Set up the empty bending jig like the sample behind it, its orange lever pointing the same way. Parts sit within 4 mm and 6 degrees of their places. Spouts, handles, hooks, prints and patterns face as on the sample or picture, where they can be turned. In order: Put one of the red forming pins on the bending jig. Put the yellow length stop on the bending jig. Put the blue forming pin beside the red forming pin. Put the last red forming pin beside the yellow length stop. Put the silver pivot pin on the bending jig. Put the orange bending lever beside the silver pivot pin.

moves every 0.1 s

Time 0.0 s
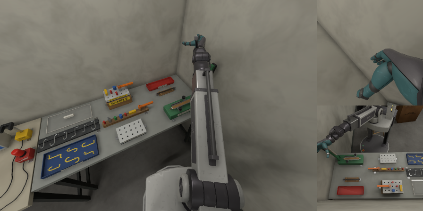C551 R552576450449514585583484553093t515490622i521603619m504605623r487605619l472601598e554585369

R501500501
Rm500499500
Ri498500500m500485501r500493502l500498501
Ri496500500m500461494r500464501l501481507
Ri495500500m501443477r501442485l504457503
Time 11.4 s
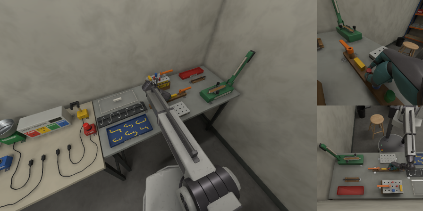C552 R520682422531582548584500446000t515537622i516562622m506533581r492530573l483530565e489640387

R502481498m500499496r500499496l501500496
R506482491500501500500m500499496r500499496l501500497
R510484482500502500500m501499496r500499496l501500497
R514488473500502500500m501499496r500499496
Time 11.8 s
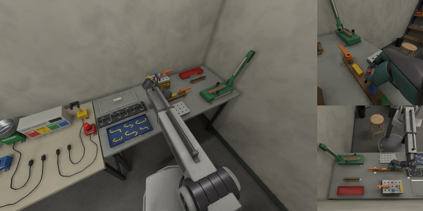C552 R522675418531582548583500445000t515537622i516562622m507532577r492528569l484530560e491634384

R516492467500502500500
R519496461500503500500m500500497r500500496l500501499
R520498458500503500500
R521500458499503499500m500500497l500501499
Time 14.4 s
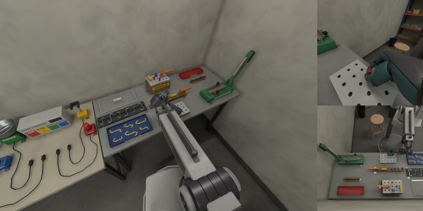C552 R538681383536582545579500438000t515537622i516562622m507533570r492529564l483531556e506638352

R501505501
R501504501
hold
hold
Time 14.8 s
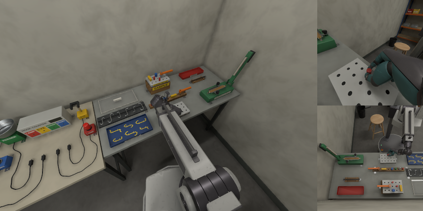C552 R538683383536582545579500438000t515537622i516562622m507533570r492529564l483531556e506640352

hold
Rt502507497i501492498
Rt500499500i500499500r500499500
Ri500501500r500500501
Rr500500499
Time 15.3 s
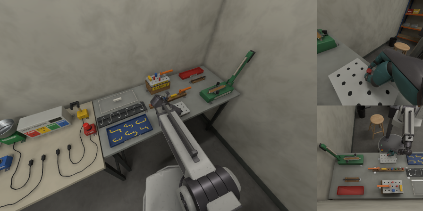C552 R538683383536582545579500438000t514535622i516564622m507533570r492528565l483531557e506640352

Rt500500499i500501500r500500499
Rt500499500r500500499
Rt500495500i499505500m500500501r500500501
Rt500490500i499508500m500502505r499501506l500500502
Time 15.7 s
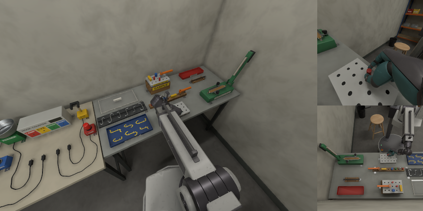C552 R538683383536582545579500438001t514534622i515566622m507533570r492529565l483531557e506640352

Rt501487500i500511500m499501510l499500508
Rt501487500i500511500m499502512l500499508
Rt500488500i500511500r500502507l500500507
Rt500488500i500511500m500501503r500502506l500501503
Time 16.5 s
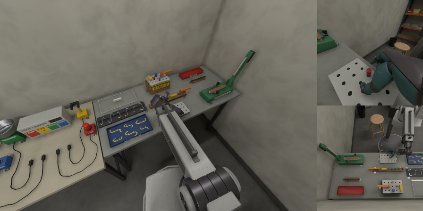C552 R538683383536582545579500438040t515508622i515588622m507536586r492531578l482532570e506640352

hold
hold
R501497500l500500501
R501491500
R500486503500498500500
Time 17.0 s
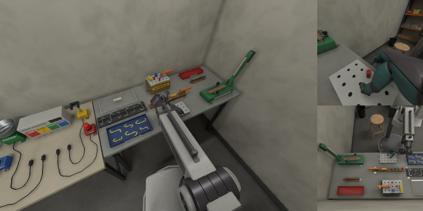C552 R538681383535582545579500438040t515507622i515588622m507536586r492531578l482532570e506638352

R500484509500495500500
R500486515501490499500
R500491520502485499500
R499495524503482499500
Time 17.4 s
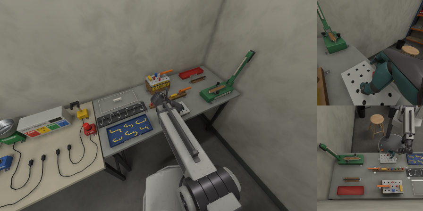C552 R537676390528581552588500452040t515507622i515588622m507536586r492531578l482532570e506634351

R499497525503481499500
R499499525503481499500
R500500525503481499500
R500500525503481499500
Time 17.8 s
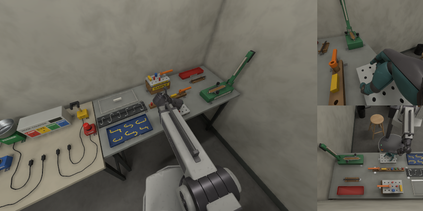C552 R536675400515578561597500477040t515507622i515588622m507536586r492531578l482532570e509634350

R500500525503481500500
R500501525503482500500
R500502525503482500500
R500502526503481501500
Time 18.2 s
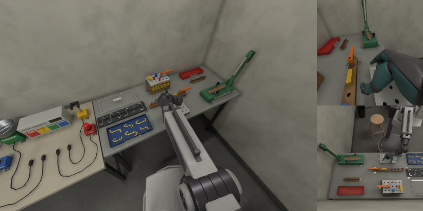C552 R535675411498576565600500503040t515507622i515588622m507536586r492531578l482532570e515636350

R500503526503481501500
R500504526503481501500
R500505526503481501500
R500507526503481501500
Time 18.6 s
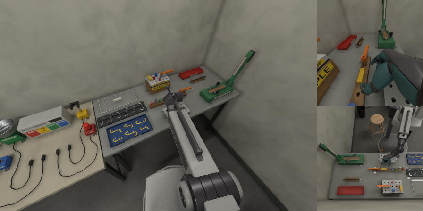C552 R534676421480573565596500529040t515507622i515588622m507536586r492531578l482532570e522638353

R500510525503482502500
R501514519503487502500
R501517511502492501500
R500518504
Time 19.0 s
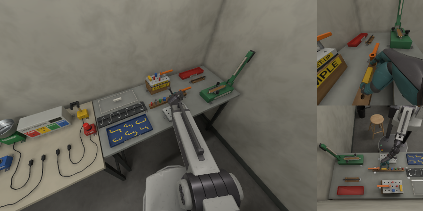C552 R533682428468571563589500545040t515507622i515588622m507536586r492531578l482532570e529643357

R501516501
R501511501
R501506501
hold
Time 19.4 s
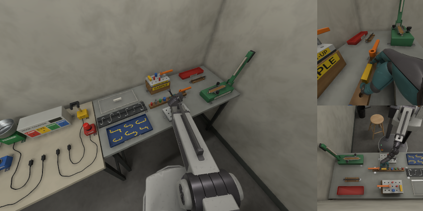C552 R533686428468571563589500545040t515507622i515588622m507536586r492531578l482532570e529647357

hold
Rt500501500i500499500
Rt500504500i500495500
Rt500507500i500492500
Rt500510500i500490500
Ri500491500
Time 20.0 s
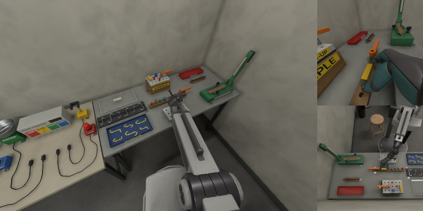C552 R533686428468571563589500545031t515513622i515581623m507536586r492531578l482532570e529647357

Rt500501500i500491500
Rt501510499i502482499m500499496r500499496l501500497
Rt501521496i503474497m500498496l502499496
Rt501523495m500498496r500499496
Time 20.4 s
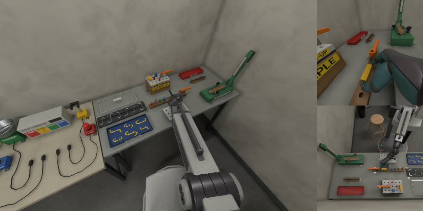C552 R533686428468571563589500545029t516512622i515577623m507535583r492530575l483531567e529647357

Rt501527494i503473495m500498496r500499496l501499496
R500499500i503472495m500499496r500499496l501499496
R500494500t501525495m500499496r500499496l501499496
R500488501m500499496r500499496l501500496
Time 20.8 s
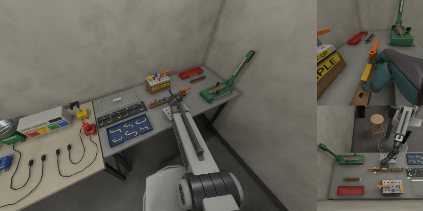C552 R533684428468571563589500545028t514512623i516577623m507533578r492529571l483530562e529646357

R500483500500499500500t503525494m500499496r500499496l501500497
R500481499500496500500i502473495m500499496r500499496l501500497
R498483496500490500500m500499496r500499496l500500498
R496488493500485500500
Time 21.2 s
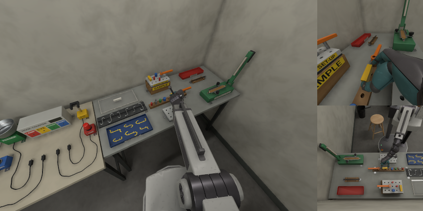C552 R532678426463571560585500553027t514512623i515577623m507532573r492528567l483530558e531640356

R496491491500482501500m500500497r500500497l500501499
R496493491500481501500
R496495490500481500500
R495497490500481500500
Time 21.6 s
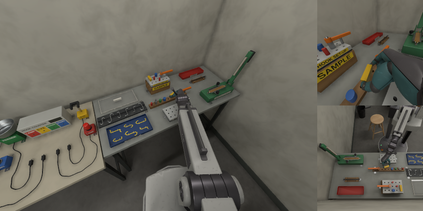C552 R530675422449571548568500573028t515512623i514577623m507532571r492528565l483531557e539638351

R495498489500481501500m500501499r499501498
R495498488500480501500
R495499488500480501500
R494499487500481501500
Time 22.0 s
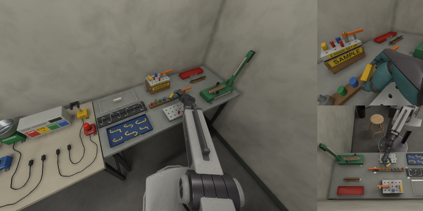C552 R527674416437571532546500589028t515512623i514577623m507533570r492528564l483531557e546637350

R493499486500481500500
R494499485500480500500
R494500485499480501500
R494501485499481501500
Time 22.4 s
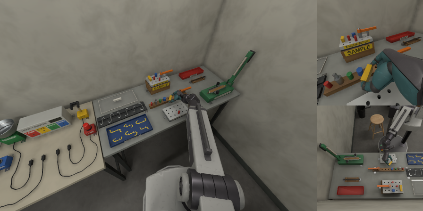C552 R524674409431571514520500598028t515512623i514577623m507533570r492528564l483531557e552637350

R494501484500481500500
R494500483500480501500
R494500482499480501500
R494501481499481500500
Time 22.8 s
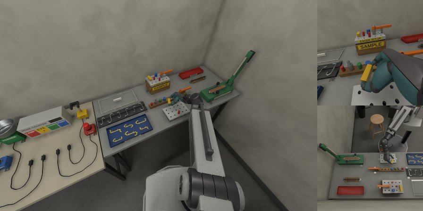C552 R521674401430571495492500600028t515512623i514577623m507533570r492528564l483531557e557637352

R495502480499481500500
R494503480499481501500
R494504480499481501500
R495505480500481500500
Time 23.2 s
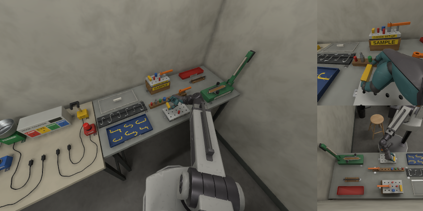C552 R519676392433571477466499594028t515512623i514577623m507533570r492528564l483531557e560638354

R496507485499486500500
R498509490499491500500
R499507496
hold
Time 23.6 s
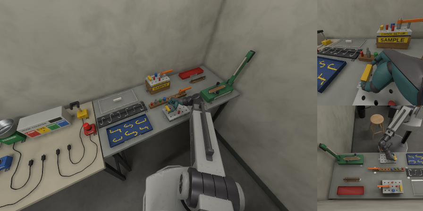C552 R518678388436571469456500590028t515512623i514577623m507533570r492528564l483531557e560641355

hold
hold
R501500500500499500500
R501500501
R501501501500499500500
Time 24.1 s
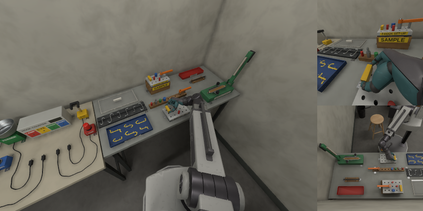C552 R518679388437571469455500589028t515512623i514577623m507533570r492528564l483531557e560641356

R501503501
R501505501
R500504501
R500503500
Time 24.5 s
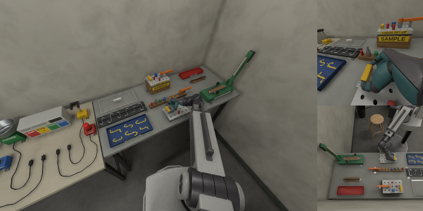C552 R518680388437571468455500589028t515512623i514577623m507533570r492528564l483531557e560642356

R500503500
R501504501
R501505501
R501505500
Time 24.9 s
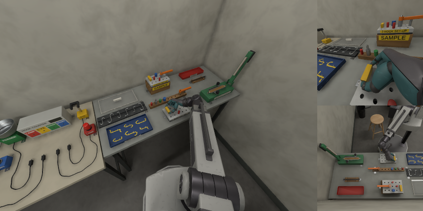C552 R518682388437571468455500589028t515512623i514577623m507533570r492528564l483531557e560644356

R500505500
R500505501
R501505501
R501504500
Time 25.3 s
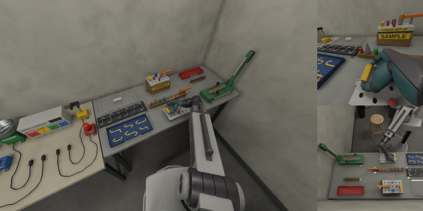C552 R518685388437571468455500589028t515512623i514577623m507533570r492528564l483531557e560646356

hold
hold
hold
Rt501513498i502486499r500500499
Rt499500500i499500500r500500499
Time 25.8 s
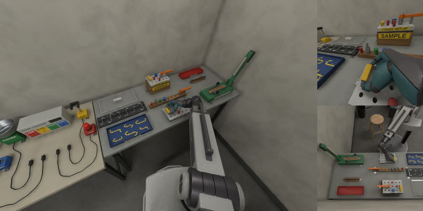C552 R518685388437571468455500589028t515512623i515577623m507533570r492528564l483531557e560646356

Rt500499500i500501500r499500500
R500500501r499500500
Rt500499500i500499500r500500499
Rt500499500i501500500r500500499
Rt500496500i500504500m500500501r500500501l500500501
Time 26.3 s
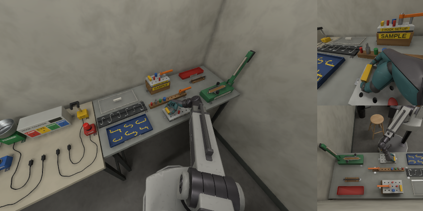C552 R518685388437571468455500589032t515509623i515580623m507533570r492528565l483531557e560646356

Rt501494499i501510499m500501508r500501506l500500502
Rt500496499i500508499m500502509l500500509
Rt500500499i500503500m500502509l500500506
Rt500503500m499502508r499502507l500501508
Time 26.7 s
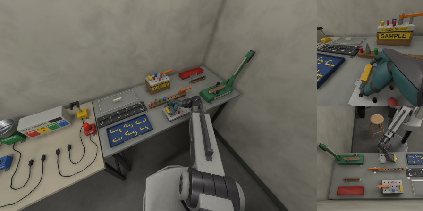C552 R518685388437571468455500589041t515505622i515588622m507534580r492529572l483531563e560646356

Rm499502507r499502506l500501506
R500497500r500501503l500501506
R501491500r500501502l500501502
R500485503500501500500m500500502r500500501l500501502
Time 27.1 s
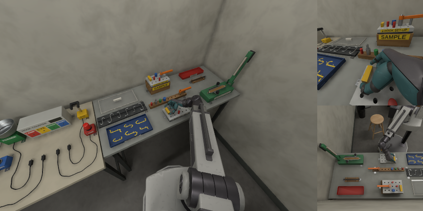C552 R518682388437571468455500589040t515507622i515588622m506536586r491531578l482532569e560645356

R500481507499504500500
R499483513499508501500
R498488519499513502500l500500501
R497494524500517502500
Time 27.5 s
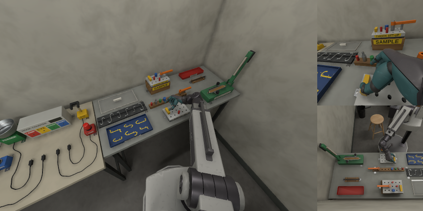C552 R517676394432569477468500595039t515508622i515588622m506536587r491531579l482532570e559640356

R497497526500518502500
R497499526500519503500
R497500526500519503500
R496502525500518502500
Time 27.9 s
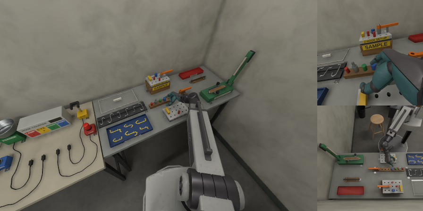C552 R515675406426567495493500600039t515507622i515588622m506536587r491531579l482532570e555640356

R496503525500518502500
R496504525501519502500
R496506524501518502500
R497510520500514501500
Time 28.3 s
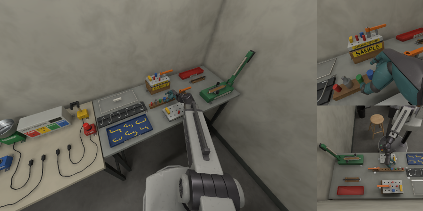C552 R513677416425564514518500598039t515507622i515588622m506536587r491531579l482532570e548642357

R499515512500509500500
R500516505
R500515501
R500511501
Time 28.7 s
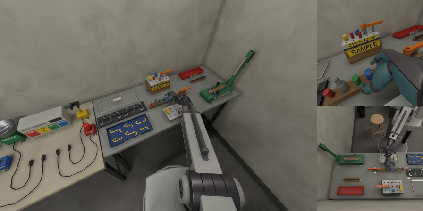C552 R513683418426564518523500597039t515507622i515588622m506536587r491531579l482532570e546647357

R500506501
hold
R501500500
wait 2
Ri500499500
Rt500504500i500495501
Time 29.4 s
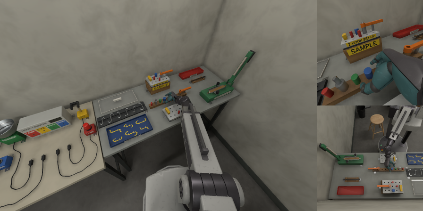C552 R513684418426565518523500597039t515507622i515587622m506536587r491531579l482532570e546648357

Rt500507500i500492501
Rt500510500i500490500
Ri500490500
Rt500505500i500492500
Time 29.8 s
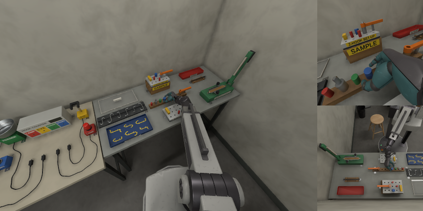C552 R513684418426565518523500597024t515517622i515576623m506536587r491531579l482532570e546648357

Rt500504500i500492500
Rt499505500i500491500
Rt500506500i501493499
Rt500508500i501494499
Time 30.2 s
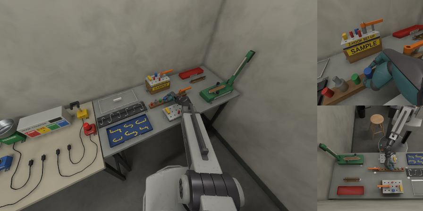C552 R513684418426565518523500597014t515522622i515566623m506536587r491531579l482532570e546648357

Rt500510500i500501500
Rt500501499
Rt501505498i501494499m500500498r500499497l501500499
Rt501510496i502484497m501498496r500499496l501499496
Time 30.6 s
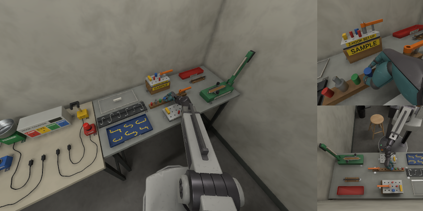C552 R513684418426565518523500597008t515528622i516566623m506536587r491531578l482532570e546648357

Rt501516495i502483496m501498496r500499496l502499496
Rt502515495m500498496r500499496l502499496
Rt502519494i503482495m500498496r500499496l501500496
Rm500498496r500499496l501499496
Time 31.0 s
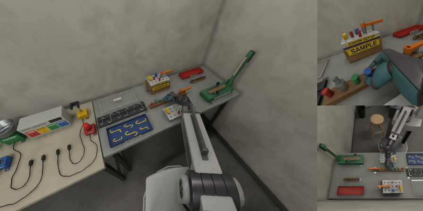C552 R513684418426565518523500597005t515529621i516564622m507533581r491530574l483531564e546648357

R501499500t502518494m500499496r500499496l501499496
R500494501i502482495m500499496r500499496l501500496
R500488501m500499496r500499496
R501483501500501501500m500499496r500499496
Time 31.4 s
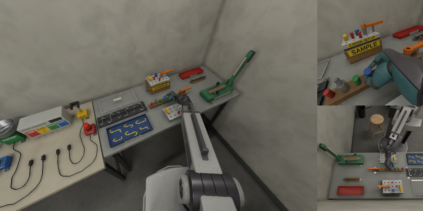C552 R513682418426565518523500597004t515529621i516564623m507532576r492529569l484530559e546646357

R502480502500503501500t503518494m500500496r500500496l500500498
R502481505500509500500
R503483507500514500500
R504488507500517500500m500500497r500500497l500501500
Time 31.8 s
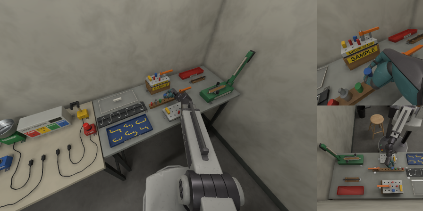C552 R514674420428564526534500594004t515529622i516564622m507532573r492528566l484530557e543640355

R504492507500519500500
R504495506500519500500
R504496504500519500500
R505497502500519500500
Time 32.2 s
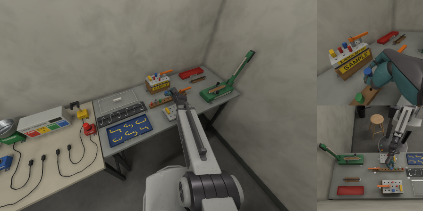C552 R516671423437564544557500582004t515529622i516564622m507532570r492528565l483531556e536638352

R505498500500519500500
R505499499500519500500
R506499498500519500500
R506499496500519500500
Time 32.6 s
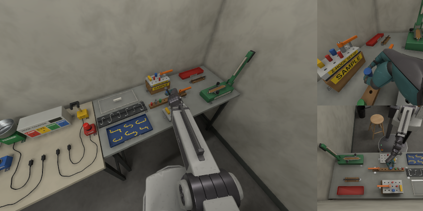C552 R518671423450564559577501564004t515529622i516564622m507532570r492528565l483531556e527637349

R506500494500519500500
R507500492500520499500
R507500491500520499500
R507501490500519500500
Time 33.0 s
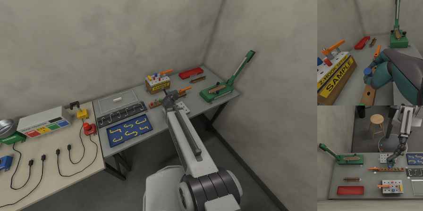C552 R521670420468564570591500541004t515529622i516564622m507532570r492528565l483531556e519637347

R507501488500519500500
R507502486499519500500
R507502485499519500500
R507503483499519500500
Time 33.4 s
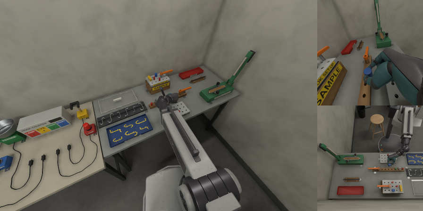C552 R524671414488564576599500516004t515529622i516564622m507532570r492528565l483531556e512637346

R507503482499519500500
R507504479500519500500
R507505478499520500500
R507507476499519500500t504518493m500501500r500501498
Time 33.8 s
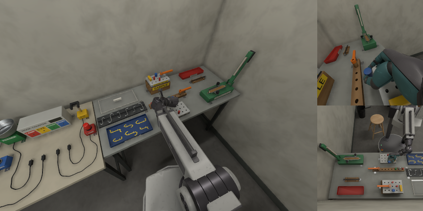C552 R528672406508564577599500489004t515529622i516564622m507532570r492528565l483531556e505638345

R507509477499518500500
R505512482499514500500
R504513490499508501500
R502509496499504501500
